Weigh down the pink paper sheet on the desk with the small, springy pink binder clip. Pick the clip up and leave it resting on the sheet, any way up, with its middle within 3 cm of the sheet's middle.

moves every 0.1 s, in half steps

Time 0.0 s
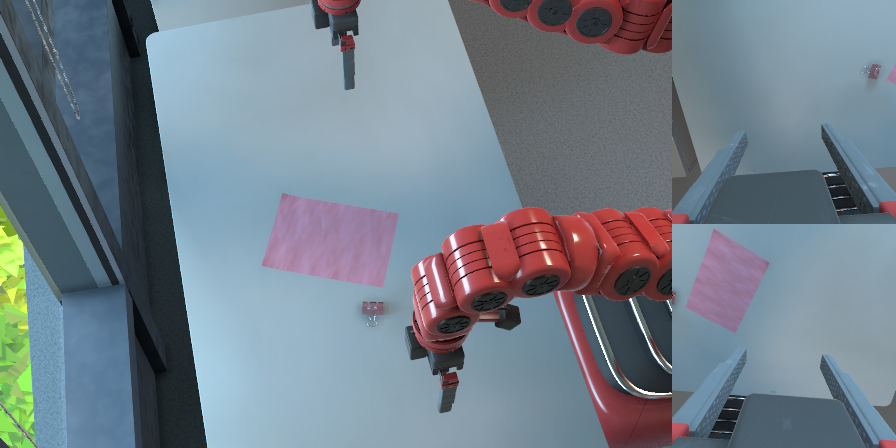C559 R491823509500600500479500598080e539761502 L521826379500600500479500598080e570760389

R503498501500500500480 L503498503
R502504488499494503500 L501496502
R503516471497484503500
R504530444493472505500
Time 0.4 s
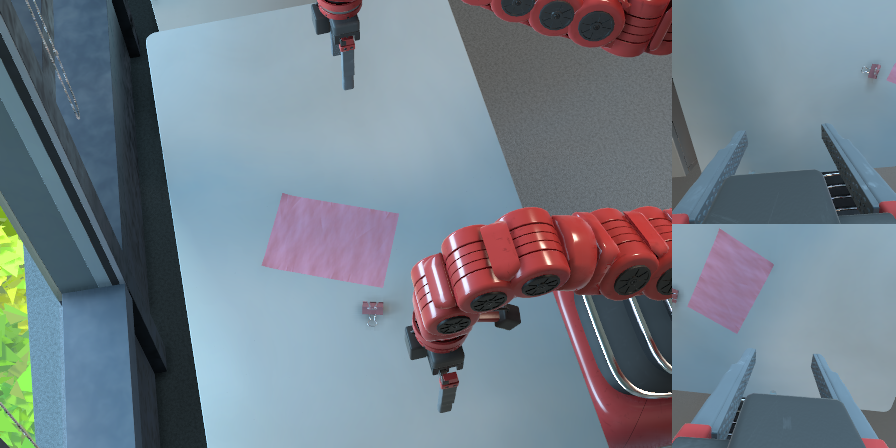C559 R491824507499600500476500597060e540762500 L521826379500600500479500598080e570760389

R508542421492462506500
R510552407491456508500
R512554399489452509500
R512556399489452511500e524548455 Le494498502
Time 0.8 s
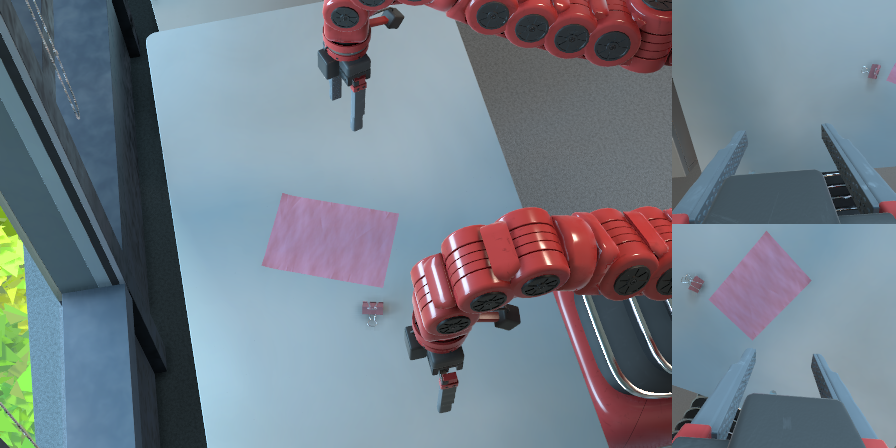C559 R492832493496600494454504589060e544768493 L521826379500600500479500598080e569760389

R512554399487452510500e522554460 Le494498502
R514556401489452509500
R516558404489452509500
R518560403489452509500
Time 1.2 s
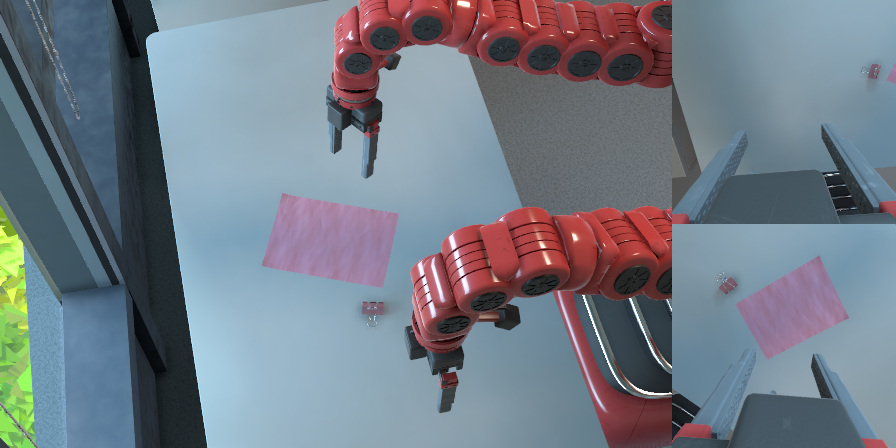C559 R494843474494599485428506569060e547776486 L521826379500600500479500598080e569760389

R518560403488452512500
R519560405488452512500
R521564406488452512500
R523566410489452509500e505542472 Le496498502
